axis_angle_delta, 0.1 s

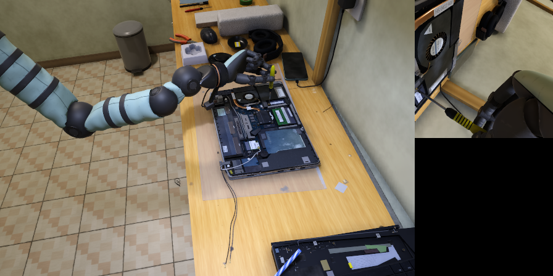R 709 -7 121, 94 -30 -18, 30 95 -2, 4, tips 15 36 124, 21 55 125, 5 54 125, -12 43 56, -28 40 51. Base. Camera 495 -667 610, 2 69 -73, 99 -12 -8

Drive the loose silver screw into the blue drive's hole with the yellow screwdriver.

position: -0.2 0.1 -0.3; rotation: 0.00 0.03 -1.00 10.0; gripper: 0.0; thumb: 0.5 3.3 -1.6; index: -0.2 -2.0 -1.0; middle: 0.0 -1.6 -1.0; ring: 0.0 0.0 0.1; little: 0.0 0.0 0.0
base: 0.0 0.0 0.0
